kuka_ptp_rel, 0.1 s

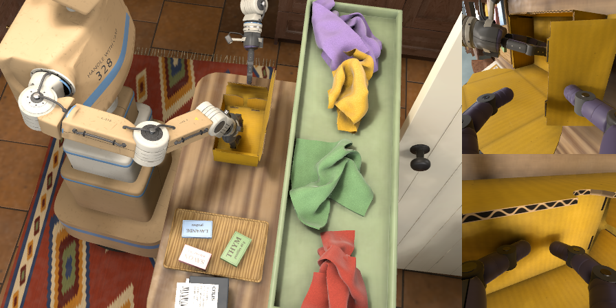R joints 84 6 -106 66 -43 3 59, 487 7 24, 17 45 -88, -9 89 44, 19, tips 0 -17 144, 0 19 146. L joints 63 44 -63 82 -54 21 45, 482 143 132, 17 -83 -53, -10 52 -85, 53, tips 0 35 146, 0 -35 146. Torso joints 466. Base. Camera 696 -937 1646, -12 46 -88, 97 26 1

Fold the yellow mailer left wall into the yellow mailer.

R: GRIP(45.9)
L: PTP_REL {A1 -0.63, A2 2.41, A3 0.14, A4 -0.62, A5 -0.31, A6 2.21, A7 -2.08}
L: GRIP(46.1)
L: SET_thumb({thumb_x 0.0, thumb_y -0.9, thumb_z -0.6})
L: SET_index({index_x 0.0, index_y 3.1, index_z -0.3})
